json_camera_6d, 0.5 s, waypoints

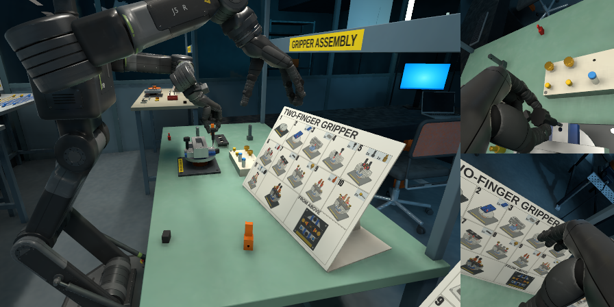R 89 -121 601, 0 94 35, 98 -7 19, 96, tips 15 -12 123, 21 106 124, 4 106 125, -13 107 122, -28 104 102. L -69 -94 1030, 2 94 35, -77 24 -60, 10, tips 15 -30 124, 15 -65 125, 6 -45 63, -10 -42 56, -22 -42 50. Base. Camera 429, 0 -94 -35
{"right": {"position": [0.089, -0.121, 0.601], "rotation": [-0.198, -0.347, 0.917, 0.980, -0.071, 0.185], "gripper": 0.096, "thumb": [0.015, -0.012, 0.123], "index": [0.021, 0.106, 0.124], "middle": [0.004, 0.106, 0.125], "ring": [-0.013, 0.107, 0.122], "little": [-0.028, 0.104, 0.102]}, "left": {"position": [-0.069, -0.094, 1.030], "rotation": [0.643, 0.257, -0.722, -0.766, 0.235, -0.598], "gripper": 0.010, "thumb": [0.015, -0.030, 0.124], "index": [0.015, -0.065, 0.125], "middle": [0.006, -0.045, 0.063], "ring": [-0.010, -0.042, 0.056], "little": [-0.022, -0.042, 0.050]}, "base": [0.000, 0.000, 0.000]}

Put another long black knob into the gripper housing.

{"right": {"position": [0.089, -0.121, 0.601], "rotation": [-0.198, -0.347, 0.917, 0.980, -0.070, 0.185], "gripper": 0.096, "thumb": [0.015, -0.012, 0.123], "index": [0.021, 0.106, 0.124], "middle": [0.004, 0.106, 0.125], "ring": [-0.013, 0.107, 0.122], "little": [-0.028, 0.104, 0.102]}, "left": {"position": [-0.075, -0.091, 1.034], "rotation": [0.658, 0.261, -0.707, -0.753, 0.238, -0.613], "gripper": 0.000, "thumb": [0.016, -0.044, 0.120], "index": [0.017, -0.053, 0.121], "middle": [0.006, -0.045, 0.063], "ring": [-0.010, -0.042, 0.056], "little": [-0.021, -0.041, 0.051]}, "base": [0.000, 0.000, 0.000]}
